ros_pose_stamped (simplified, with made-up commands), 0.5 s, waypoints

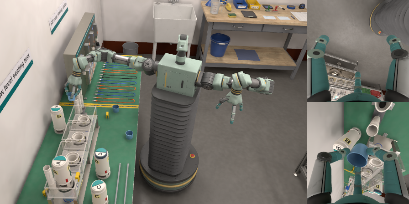R 405 -648 268, 33 -17 -93, -4 98 -19, 46, tips 0 -31 146, 27 16 146, -27 16 146. L 304 399 390, 0 0 -100, -26 -97 0, 142, tips 0 82 147, 71 -41 147, -71 -41 147. Base. Camera 1635 355 1447, -74 -24 -63, -35 94 5
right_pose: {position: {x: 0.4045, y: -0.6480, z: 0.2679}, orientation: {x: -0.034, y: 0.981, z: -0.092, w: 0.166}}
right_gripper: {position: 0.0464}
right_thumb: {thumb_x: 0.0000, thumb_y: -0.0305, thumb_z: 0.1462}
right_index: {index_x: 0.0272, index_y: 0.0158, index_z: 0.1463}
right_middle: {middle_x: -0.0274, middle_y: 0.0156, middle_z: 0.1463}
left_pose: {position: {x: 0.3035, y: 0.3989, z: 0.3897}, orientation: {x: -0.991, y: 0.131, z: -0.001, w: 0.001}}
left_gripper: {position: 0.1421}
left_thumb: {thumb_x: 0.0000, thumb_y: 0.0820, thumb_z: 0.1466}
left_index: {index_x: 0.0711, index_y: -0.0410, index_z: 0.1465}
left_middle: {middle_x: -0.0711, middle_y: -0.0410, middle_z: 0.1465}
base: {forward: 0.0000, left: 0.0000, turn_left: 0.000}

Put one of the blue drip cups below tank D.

right_pose: {position: {x: 0.4244, y: -0.4360, z: 0.2566}, orientation: {x: 0.256, y: 0.941, z: -0.157, w: 0.159}}
right_gripper: {position: 0.0318}
right_thumb: {thumb_x: 0.0000, thumb_y: -0.0265, thumb_z: 0.1453}
right_index: {index_x: 0.0222, index_y: 0.0127, index_z: 0.1448}
right_middle: {middle_x: -0.0212, middle_y: 0.0120, middle_z: 0.1440}
left_pose: {position: {x: 0.3038, y: 0.3992, z: 0.3895}, orientation: {x: -0.991, y: 0.131, z: -0.002, w: 0.001}}
base: {forward: -0.0001, left: -0.0001, turn_left: 0.000}
